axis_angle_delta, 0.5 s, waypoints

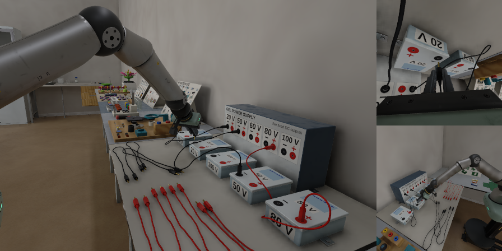R 788 250 104, 62 34 -71, -49 87 -1, 13. Base. Camera 236 -508 375, 55 80 -25, 83 -56 3

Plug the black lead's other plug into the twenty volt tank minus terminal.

position: 0.6 0.3 -0.9; rotation: 0.85 -0.51 -0.13 1.2; gripper: 0.0
base: 0.0 0.0 0.0
